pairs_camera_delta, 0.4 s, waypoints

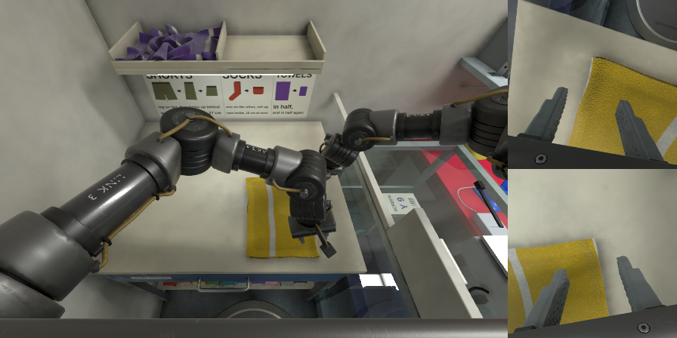R 200 24 759, -15 35 92, 99 3 15, 54. L 173 199 621, 26 60 75, -96 22 16, 54. Base. Head 0 52. Camera 830, 0 -62 -78

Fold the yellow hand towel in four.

R: position x=+2 y=+8 z=-12 rotation rx=-3.5 ry=-6.7 rz=-25.1 | L: position x=-88 y=-17 z=+0 rotation rx=-7.0 ry=-12.7 rz=-19.2 grip=-1 | base forward=+0 left=+0 turn_left=+0.0 | head pan=+0.0 tilt=-0.1
